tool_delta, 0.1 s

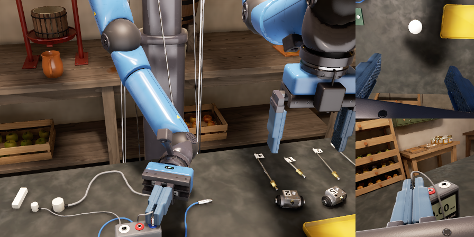R -38 480 472, -23 -2 -97, -97 0 23, 5. L 204 320 471, 0 100 0, 100 0 5, 94. Camera 633, 0 51 86, 100 -1 0

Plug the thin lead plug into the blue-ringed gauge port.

R490501500500497500496 L498500501500500500500
